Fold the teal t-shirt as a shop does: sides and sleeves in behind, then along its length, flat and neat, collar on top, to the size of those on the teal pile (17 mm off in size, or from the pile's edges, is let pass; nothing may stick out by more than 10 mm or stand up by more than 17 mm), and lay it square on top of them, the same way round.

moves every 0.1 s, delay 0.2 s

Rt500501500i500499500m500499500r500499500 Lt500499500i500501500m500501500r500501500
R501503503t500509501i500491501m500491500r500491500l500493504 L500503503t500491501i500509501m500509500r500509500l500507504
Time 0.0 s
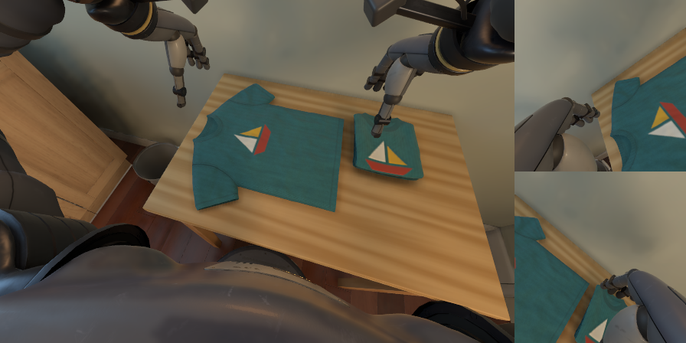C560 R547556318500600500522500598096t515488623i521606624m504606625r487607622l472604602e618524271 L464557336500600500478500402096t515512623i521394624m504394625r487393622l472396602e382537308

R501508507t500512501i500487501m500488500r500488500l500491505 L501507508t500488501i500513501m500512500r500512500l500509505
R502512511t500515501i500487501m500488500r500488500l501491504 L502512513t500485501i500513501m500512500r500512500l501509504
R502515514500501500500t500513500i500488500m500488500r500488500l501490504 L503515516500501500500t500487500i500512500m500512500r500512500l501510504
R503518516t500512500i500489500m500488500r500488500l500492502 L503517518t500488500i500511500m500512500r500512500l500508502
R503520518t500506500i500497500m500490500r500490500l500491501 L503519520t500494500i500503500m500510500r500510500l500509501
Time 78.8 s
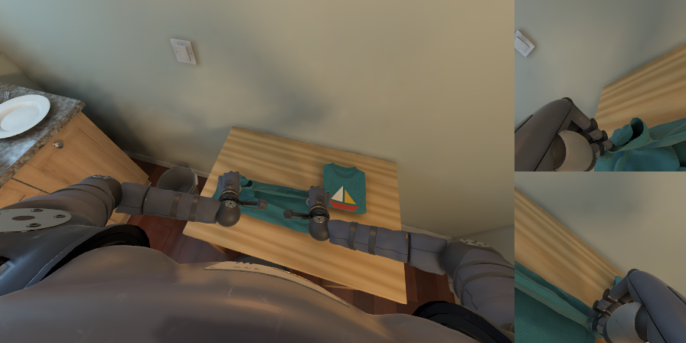C560 R550683325508594532524467591000t515541625i522552626m504550627r487547622l473549609e602603257 L475668331497594533509533406000t512451622i521451625m502452625r488453621l472451609e402604294

R499503496503500500500 L498508493502498501500
R499503497 L499507494502499500500
hold
hold
L500500499
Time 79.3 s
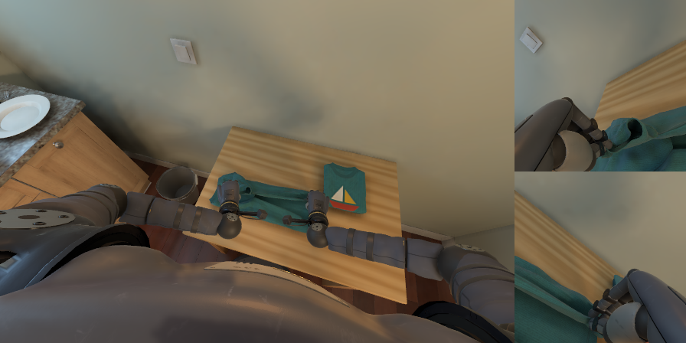C560 R549684322509593536523463590000t515541625i522552626m504550627r487547622l473549609e602605255 L474672327495593537512537408000t512451622i521451625m502452625r488453621l472451609e404607291

hold
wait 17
R500499501 L501497502499500500500
R501497502499500500500 L502494504498501500500
R501496503498500500500 L502492506498502500500
R501496504497500501500 L502491508498503500500
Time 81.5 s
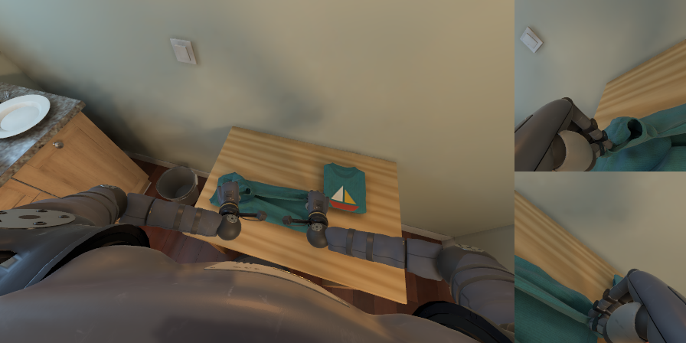C560 R549684322509593536523463590000t515541625i522552626m504550627r487547622l473549609e601605255 L474673327495593537512537408000t512451622i521451625m502452625r488453621l472451609e404607291

R501496505497500501500 L503490509497503500500
R501495505497500501500 L504490510497503499500
R501495506497500501500e502494508 L504489513497503499500
R501496507497500500500 L504489515496504500500
R501496508496500501500 L505489517496504500500e498488513
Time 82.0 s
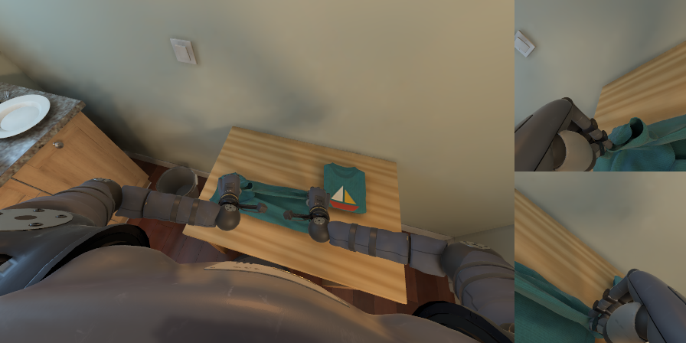C560 R550682324508595531524468592000t515541625i522552626m504550627r487547622l473549609e603603257 L475668331497595532507532406000t512451622i521451625m502452625r488453621l472451609e402604294

R502496509495500501500 L506489518496505500500e498487514
R503496511495500501500 L507489522495507500500e498486515
R503496512495500501500 L509489526494509500500e498484515
R503497513494500502500 L509490531494509500500t508468480e500483516
R503497514494500502500 L509491533494509501500
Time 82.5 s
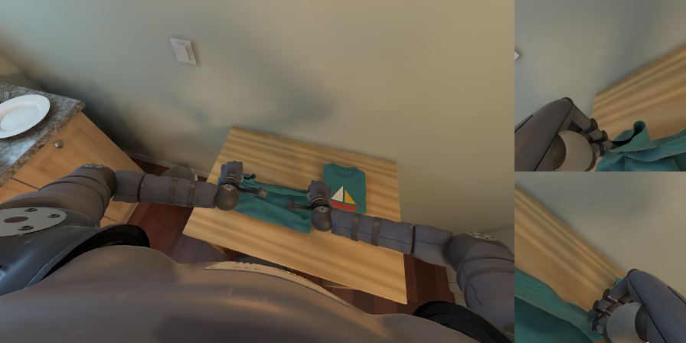C560 R550680328507597525524474594000t515541625i522552626m504550627r487547622l473549609e604600261 L478663339500597526500526403000t512451622i521451625m502452625r488453621l472451609e400598300

R503498514494500501500 L509494533494509501500
R504499514494500501500 L510497533493510501500
R503500513494500502500 L510503533493509501500
R502501512495500502500 L510509532494508501500e515491516
R502503512496500501500 L509515530494508501500e518493516
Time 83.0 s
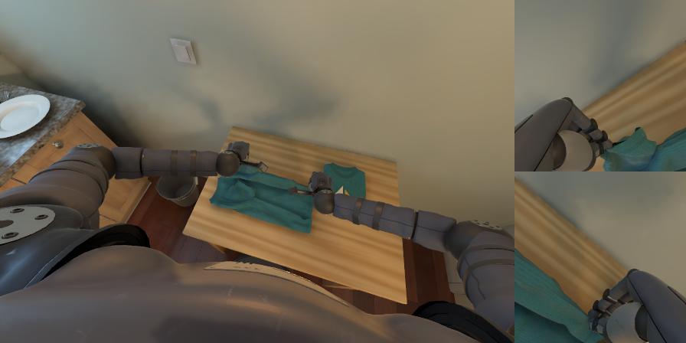C560 R552679336504599513525486596000t515541625i522552626m504550627r487547622l473549609e604596266 L483659357502599513481513403000t512449621i521451625m502451626r488453621l472451609e402590309

R503504512496500501500 L508518530494508502500e521495515
R503504510496500501500 L508519528495508502500e523497513
R502503509496500501500 L508519525495508501500
R502504508 L507520523495507501500
R502505508498500501500 L506521521496506502500
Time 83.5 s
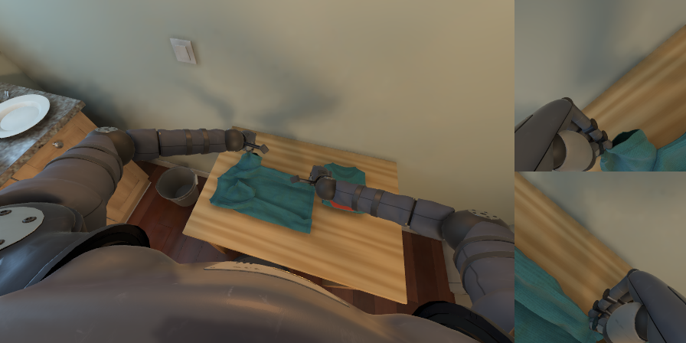C560 R554680342501600505525495597000t515541625i522552626m504550627r487547622l473549609e602594271 L488667373500600501466501406000t512449621i521451625m502451626r488453621l472451609e413586317

R502505507 L505522518497506502500
R501504506499500500500 L505520516497505502500
R501504504499500500500 L503517513498504501500
R501503503 L503514509499504501500
R501503502 L501513506499503501500
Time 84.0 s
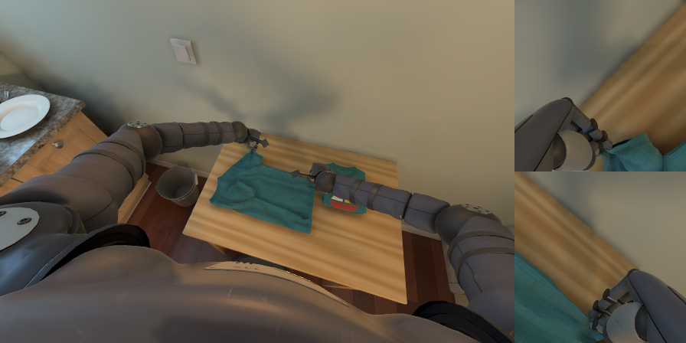C560 R554683345500600501525499597000t515541625i522552626m504550627r487547622l473549609e600594273 L491677382497600494456493410000t512447621i521451625m501450626r488453621l472451609e428587321

R500502501 L502510505499502500500
R500502501 L501509504500502500500
R500502501 L501507503
L501506502500502501500
R500501500 L501505501
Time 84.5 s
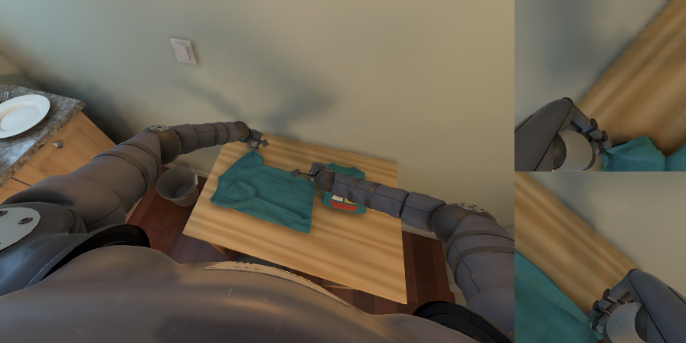C560 R555684347500600500525500597000t515541625i522552626m504550627r487547622l473549609e598595274 L493684387495600491451490413000t512447620i521451625m501450626r488453621l472451609e438590321

L500504500
R500500500 L500501500
hold
hold
L500500500t508472482i497521489m504514492
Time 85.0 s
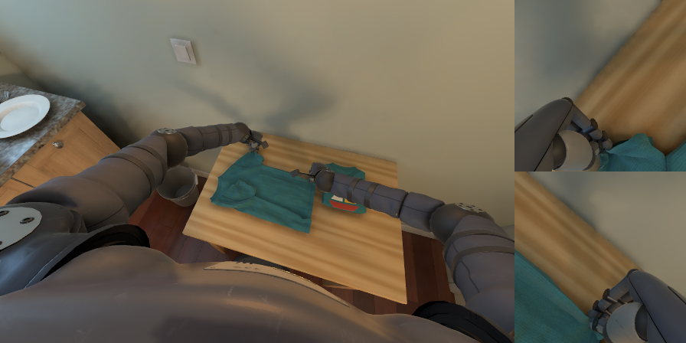C560 R555685347500600500525500597000t515541625i522552626m504550627r487547622l473549609e598595274 L493687388494599491450490414000t512447620i521451625m501450626r488453621l472451609e441591320

L501500501500499499500t506486492i498510495m503506496r499495501l498493501
L501500501501499499500t503513502i500489501m501488500r498484502l498481502
L501499502t503530504i501477501m501479499r500475501l500474500
L500499502501499500500t503539505i500475501m502475499
L501499503501499499500t505544505i500473501r502491498
L500499503501499499500t501517501i499488499r501492499l501494499
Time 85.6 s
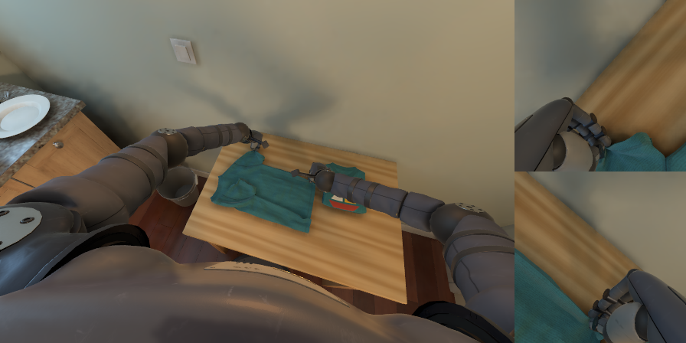C560 R555685347500600500525500597000t515541625i522552626m504550627r487547622l473549609e598595274 L493687388495600492451491414010t513461622i522438626m503435626r487433623l471428610e441592320

L501499503t499502500i499496500
L501498504501498500500i500501500l501498500
L501497504502497499500
L500497505502495499500i500501500
L499496506501495499500t500499500
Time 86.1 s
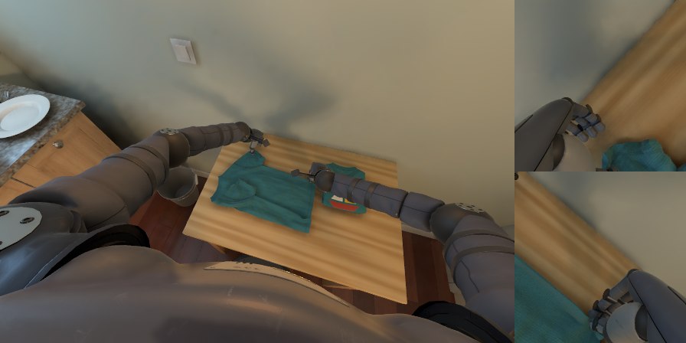C560 R555685347500600500525500597000t515541625i522552626m504550627r487547622l473549609e598595274 L494686390497600494453493412048t515485624i521422625m504422625r488422622l472420609e442592320

L499495506501494499500
L498495505502494500500
L497496502502494500500e495495503
L495495501502493500500
L494495500501492499500
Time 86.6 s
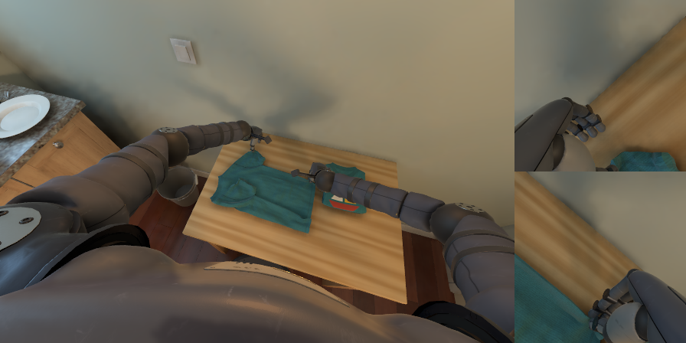C560 R555685347500600500525500597000t515541625i522552626m504550627r487547622l473549609e598595274 L493684393498600496461496408046t515484624i521423625m504422625r488422622l473420609e442591320

L493495500501492499500
L491495499501492500500
L492495499502493500500
L494497499
hold
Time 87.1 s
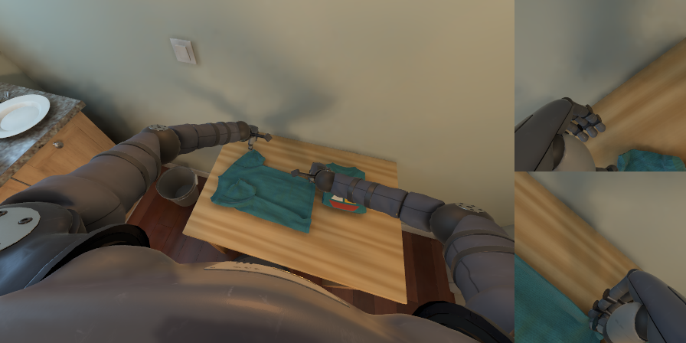C560 R555685347500600500525500597000t515541625i522552626m504550627r487547622l473549609e598595274 L490681393499600499476499403046t515484624i521423625m504422625r488422622l473420609e437590321

hold
hold
hold
L500500500500499500500
hold
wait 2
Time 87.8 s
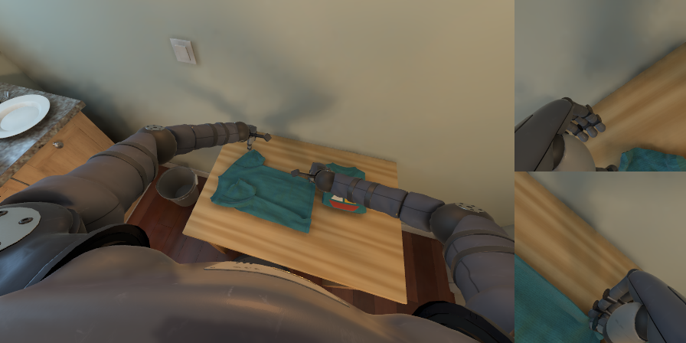C560 R555685347500600500525500597000t515541625i522552626m504550627r487547622l473549609e598595274 L489681393500600500478500402046t515484624i521423625m504422625r488422622l473420609e435590321

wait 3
L499500498500497500500
L499500496500494500500
L498501495500491500500
L497502495500488500500
L497503495500486500500
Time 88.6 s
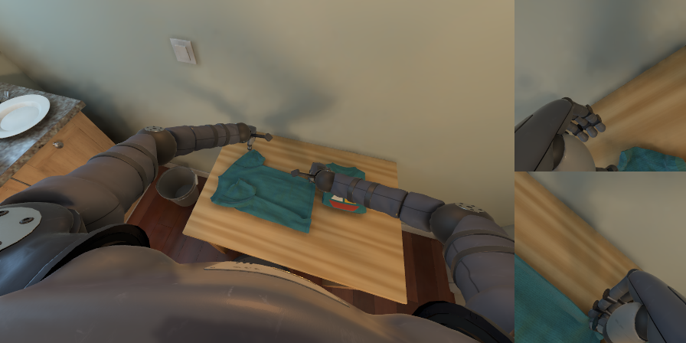C560 R555685347500600500525500597000t515541625i522552626m504550627r487547622l473549609e598595274 L488681392500600500484500401046t515484624i521423625m504422625r488422622l473420609e434590320

L498505495500486500500
L499507495500485500500
L499507496500485500500
L499507498500487500500
L500509498500491500500
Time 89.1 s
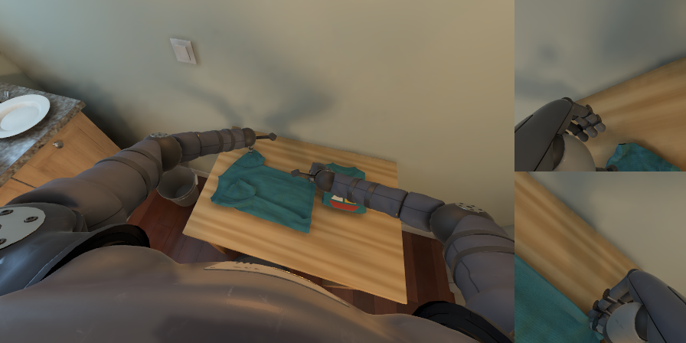C560 R555685347500600500525500597000t515541625i522552626m504550627r487547622l473549609e598595274 L487683389500600500511500401046t515484624i521423625m504422625r488422622l473420609e437594318

L499510499500494500500
L499510499499495500500
L500509500
L501507500500498500500
L500504500
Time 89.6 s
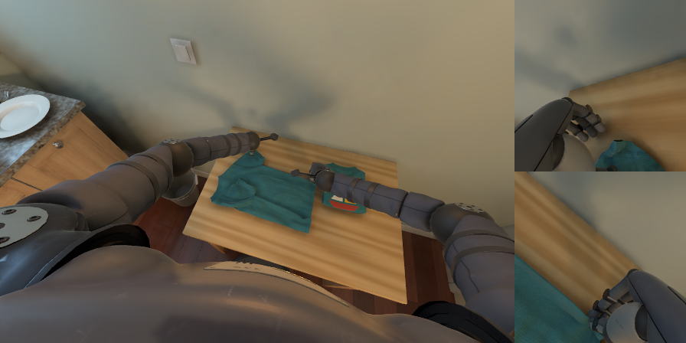C560 R555685347500600500525500597000t515541625i522552626m504550627r487547622l473549609e598595274 L487688389500600499525499403046t515484624i521423625m504422625r488422622l473420609e444597316

hold
hold
L500502498t501496500i500504500m500504500r500504500l500503500
L501502496501500501500t501495500i500505500r500505500l500504500e498498501
L501502495i500505500m500505500r500505500l500504500e498499501
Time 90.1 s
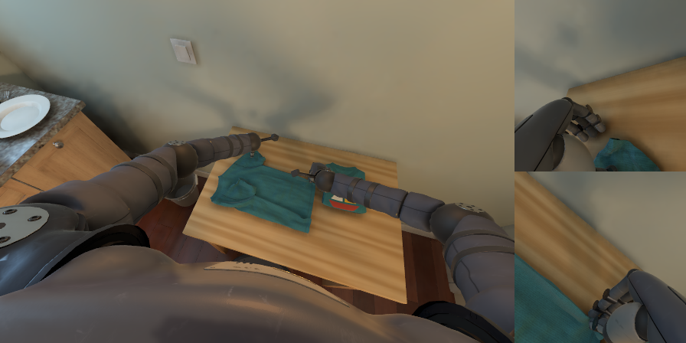C560 R555685347500600500525500597000t515541625i522552626m504550627r487547622l473549609e598595274 L487689389500600499526499404046t514484624i521423625m504422625r488422622l473420609e446597316

L500502496t501496500i500505500m500504500r500505500l500504500
L500502496500500500500t501496500i500505500m500504500r500505500l500504500
L500502496i500505500m500504500r500505500l500504500
L501502496t501497500i500505500m500504500r500505500l500505500
L501502496t500497500i500505500m500504500r500505500l500505500
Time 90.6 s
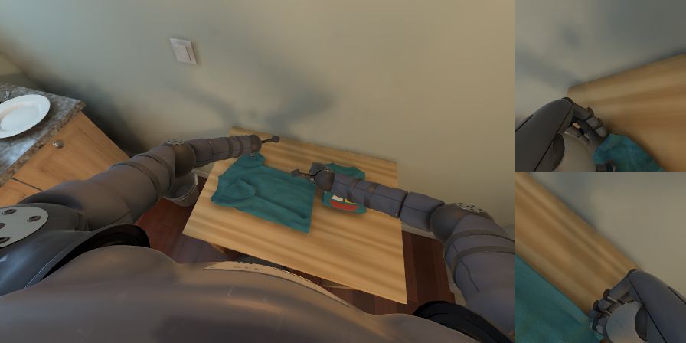C560 R555685347500600500525500597000t515541625i522552626m504550627r487547622l473549609e598595274 L487689387500600500527500404031t514476624i521431625m504430625r488431622l473427609e445597316

L501502496i500505500m500504500r500506500l500505500
L500502496t501498501i500505500m500504500r500506500l500505500
L500502497t501498501i500505500m500504500r500506500l500505500
L500502497t501498501i500505500m500504500r500506500l500505500
Lt501497500i500506500m500504500r500506500l500505500
